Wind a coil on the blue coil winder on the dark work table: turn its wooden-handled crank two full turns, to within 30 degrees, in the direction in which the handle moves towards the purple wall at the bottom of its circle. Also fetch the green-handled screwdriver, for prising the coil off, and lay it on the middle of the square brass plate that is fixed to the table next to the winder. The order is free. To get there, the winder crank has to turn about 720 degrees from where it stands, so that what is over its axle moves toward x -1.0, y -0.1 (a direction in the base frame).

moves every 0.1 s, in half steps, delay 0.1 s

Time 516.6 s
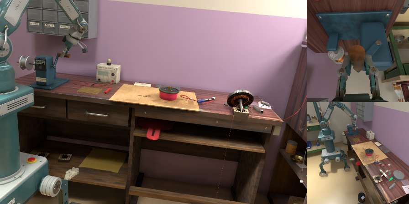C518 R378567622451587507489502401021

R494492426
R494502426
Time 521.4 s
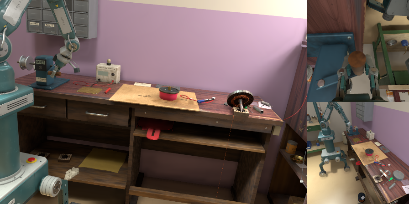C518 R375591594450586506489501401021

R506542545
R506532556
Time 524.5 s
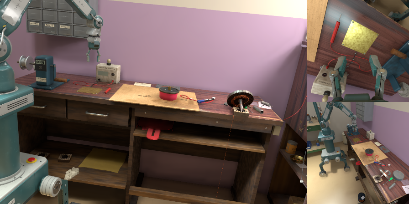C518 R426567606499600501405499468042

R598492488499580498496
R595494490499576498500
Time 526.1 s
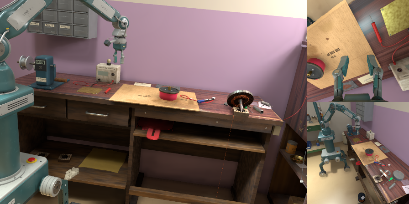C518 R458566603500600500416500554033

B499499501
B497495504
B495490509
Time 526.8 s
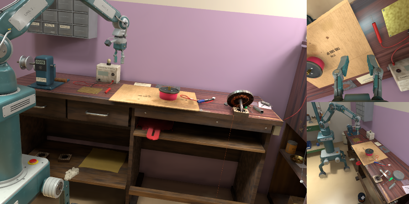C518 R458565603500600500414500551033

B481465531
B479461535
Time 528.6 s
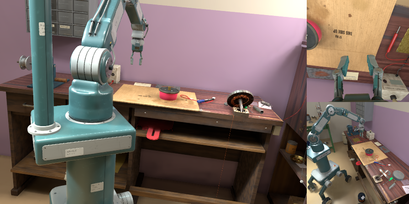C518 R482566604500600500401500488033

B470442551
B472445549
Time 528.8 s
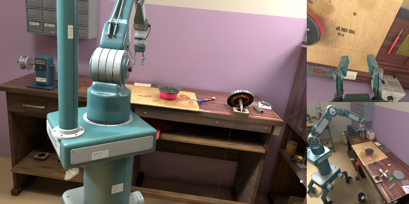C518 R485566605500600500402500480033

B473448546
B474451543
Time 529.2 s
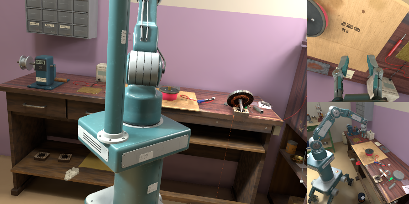C518 R490566608500600500406500466033

B480463533
B482468529
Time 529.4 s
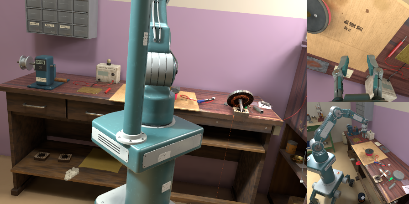C518 R492566610500600500408500461033

B485472525
B488477521
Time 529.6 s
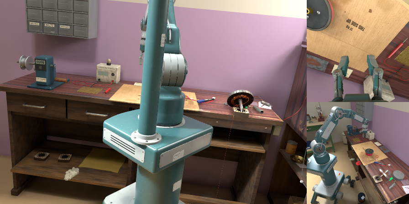C518 R493566611500600500410500457033

B490482517
B492487512
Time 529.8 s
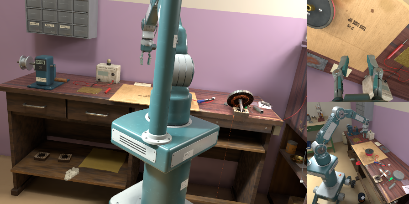C518 R494566612500600500411500454033

B495492507
hold
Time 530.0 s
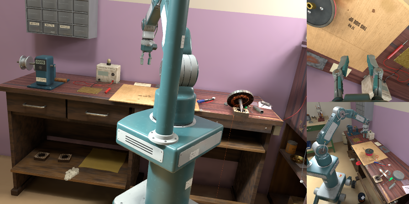C518 R494566612500600500412500452033

hold
hold
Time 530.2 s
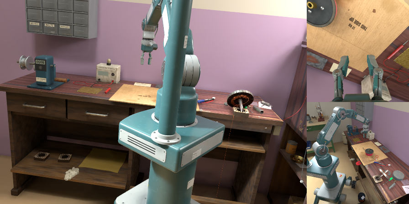C518 R495566612500600500413500451033

R521498497500516500500
R547498499500534500497
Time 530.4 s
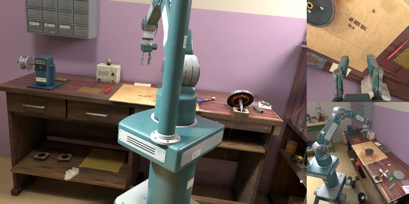C518 R494565612500600500413500451033

R575498500500554500500
R595500498500568500500
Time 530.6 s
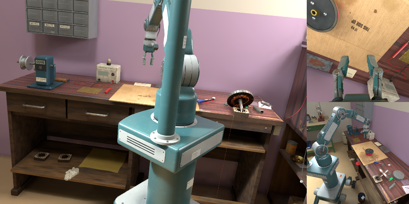C518 R499566612500600500407500463030

R606500499500578500500
R609500500500582500500
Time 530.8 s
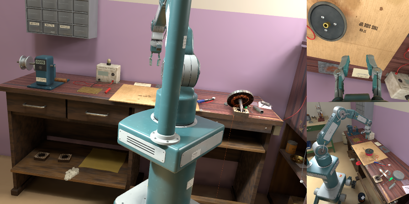C518 R509566612500600500401500488030

R609498500500582500500
R610498497500580500500
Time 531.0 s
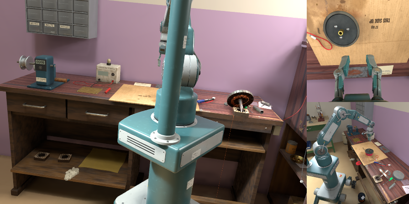C518 R521566612499600500402499519030

R610500497499580498500
R610500497499582498500
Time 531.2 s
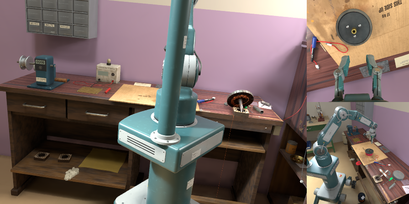C518 R533567612499600500412499548030

R608500498502582499500
R609498500502582499500
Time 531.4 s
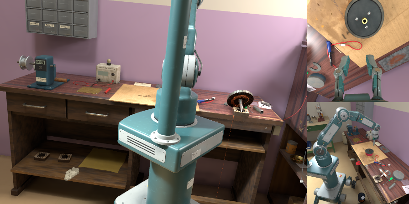C518 R546567611500600500432500573030

R610498497500582500500
R610498497500582500500
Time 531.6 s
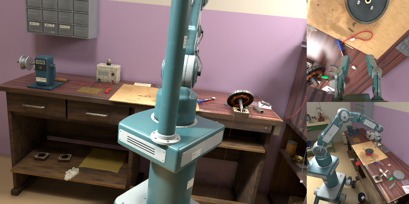C518 R558567611500600500458500591030

R608500498500582500500
R608500498500582500500
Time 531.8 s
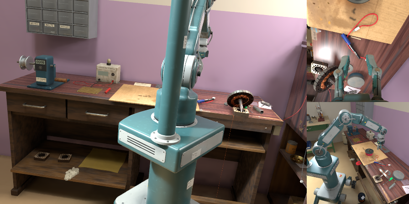C518 R570567611499600500488500599030

R608500498499580498500
R608500498499580498500
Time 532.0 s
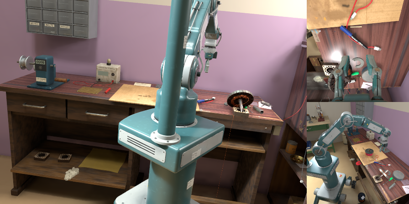C518 R582568611499600500519500598030

R608500498502582499500
R610500497502582499500
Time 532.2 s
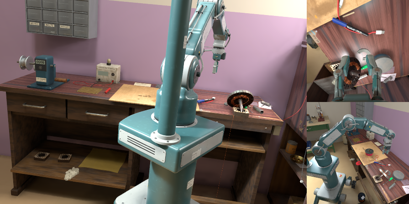C518 R594568611500600500548501588030

R608504498500580500500
R605510495500578500500
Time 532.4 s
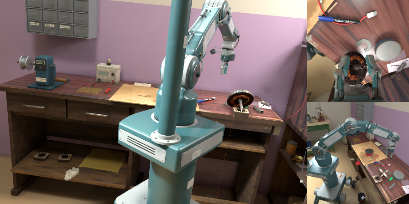C518 R606568611500600500573500568030

R597524490500570500500
R586538487499558498500
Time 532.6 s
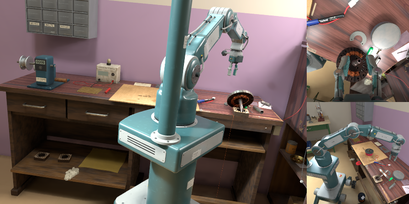C518 R618570610499600500590501544030

R568556483501542497500
R552568478502526499500
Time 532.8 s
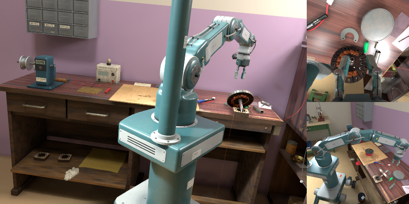C518 R628574609499600499598501522030

R537574475502512499500
R526574477502504499500
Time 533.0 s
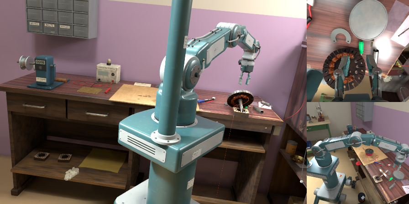C518 R634582607500600500599500511030

R516560480
R510542485
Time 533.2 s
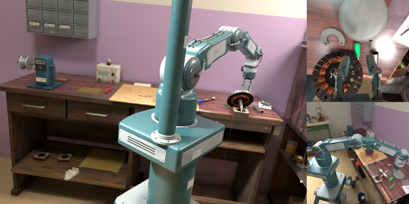C518 R637590604500600500600500509030

R504520491499500498500
R500504496
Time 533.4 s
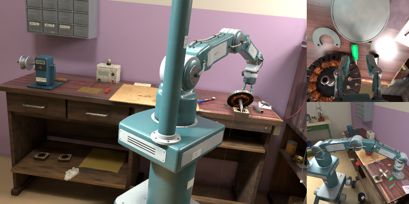C518 R638596603500600501600500509030

hold
hold
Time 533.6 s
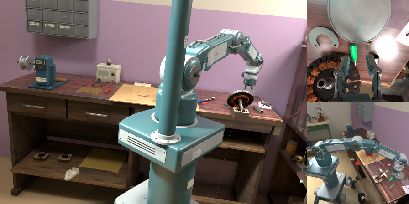C518 R639597602500600500600500509030

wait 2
R498496501
hold
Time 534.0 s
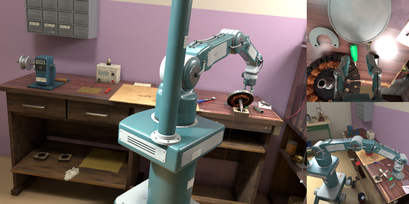C518 R639597602500600500600500509030

hold
hold
R496510493
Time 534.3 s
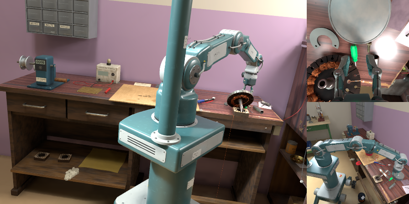C518 R638597603500600500600500509030

R493524488
R491534484501498502500
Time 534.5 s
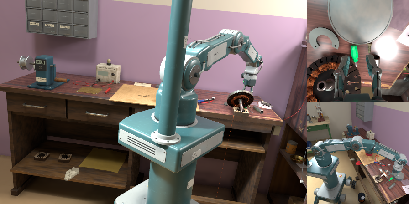C518 R638599602500600500600500509030

R490536485
R492534489
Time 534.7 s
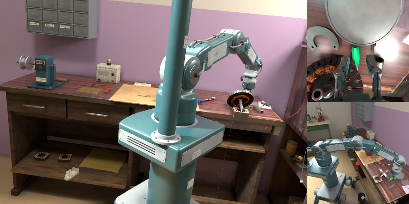C518 R637603600499600500599501510030

R493528492
R496522493
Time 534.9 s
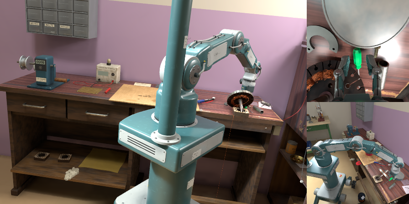C518 R636607600499600500599501510030

R497518495
hold
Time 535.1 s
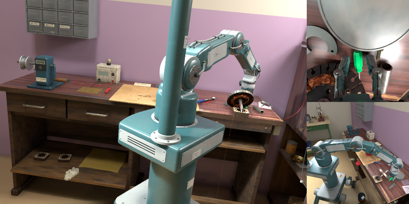C518 R636609599499600500599501510030

hold
R499498498500500500470
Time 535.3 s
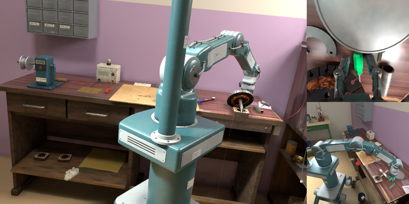C518 R636610599499600500599501510030

hold
hold
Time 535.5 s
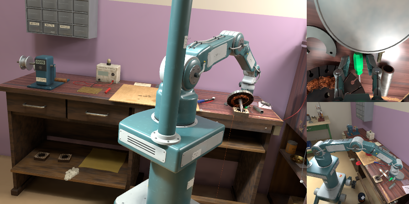C518 R636610599499600500599501510028

hold
hold
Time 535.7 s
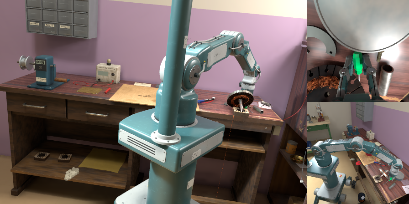C518 R636610599499600500599501510014

hold
R499498498500498500500
R502496499500494500500
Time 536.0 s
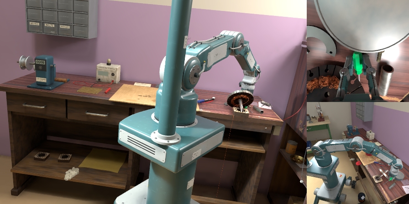C518 R636610599499600500599501510014

R504494498502488499500
R508488498502482499500
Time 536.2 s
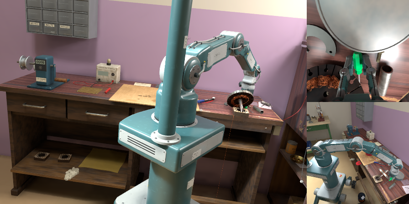C518 R636610599499600500599501514014

R513482500500480500500
R515476499500482500500
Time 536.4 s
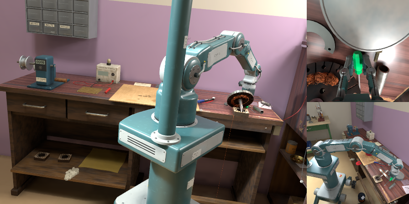C518 R638609599500600501598500521014

R515468499500488500500
R513450500499492498500
